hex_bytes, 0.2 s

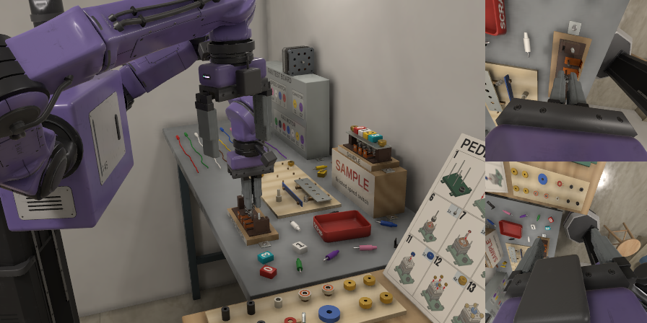R -21 232 722, 1 100 0, -77 0 -64, 94. L -6 475 1011, 0 100 0, -96 0 -28, 10. Base. Camera 545, -2 35 94, 100 6 0

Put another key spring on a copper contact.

80080080080080080000080180186A800800800EE9800800800
